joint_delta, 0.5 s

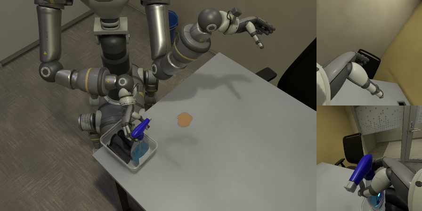R joints 41 12 -76 98 -20 -74 142, 532 118 195, 51 64 -57, 78 -63 0, 59, tips 13 3 105, 20 75 105, 4 74 105, -9 35 47, -18 35 42. L joints 46 1 30 126 109 85 -96, 396 536 528, 55 74 -38, 80 -60 0, 81, tips 13 10 103, 18 -89 104, 3 -89 105, -11 -90 102, -24 -88 86. Torso joints 311. Camera 1089 126 1119, -59 6 -80, 7 100 2

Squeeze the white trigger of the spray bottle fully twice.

R496498498505495494500504t501499499i500507500m501506500r500500501l500499501 L500500500500500500500500
